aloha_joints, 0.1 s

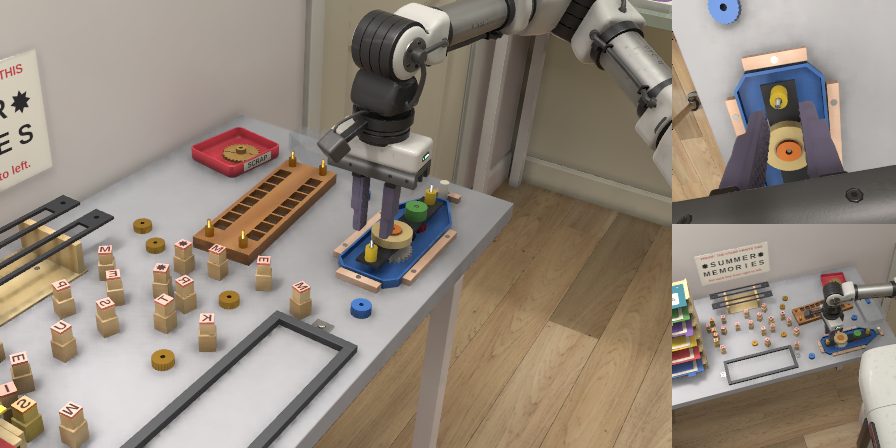R joints 33 107 -79 121 -70 90 -14, 580 205 70, 0 0 -100, 97 24 0, 25. Torso joints 486. Camera 60 888 602, 55 -65 -53, -74 -67 5
[0.572, 1.876, -1.379, 2.109, -1.214, 1.570, -0.247, 0.22, 0.486]

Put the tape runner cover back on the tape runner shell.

[0.635, 1.838, -1.332, 2.055, -1.223, 1.646, -0.592, 0.22, 0.486]
